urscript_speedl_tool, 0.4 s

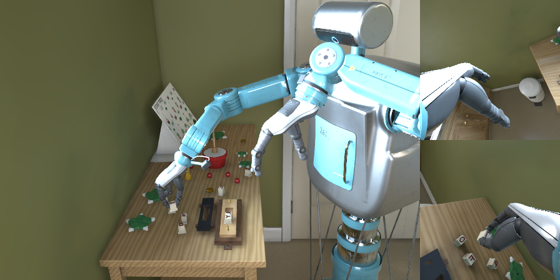R -167 632 1015, 0 100 0, -94 0 -33, 8, tips 15 28 124, 16 58 126, 7 45 64. L 126 355 709, 0 100 0, 92 0 40, 96, tips 15 12 123, 21 -106 124, 4 -106 125. Base. Camera 729, -3 38 92, 100 7 0

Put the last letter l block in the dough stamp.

speedl(in_tool([0.016, -0.052, 0.002, -0.01, 0.01, -0.68]), a=5) # right
rq_move(255) # right
set_thumb([0.000, 0.000, 0.000]) # right
set_index([0.000, 0.000, 0.000]) # right
set_middle([0.000, 0.000, 0.000]) # right
speedl(in_tool([0.000, 0.000, 0.000, 0.00, 0.00, 0.00]), a=5) # left
rq_move(0) # left
set_thumb([0.000, 0.000, 0.000]) # left
set_index([0.000, 0.000, 0.000]) # left
set_middle([0.000, 0.000, 0.000]) # left
set_base([0.000, 0.000, 0.000])
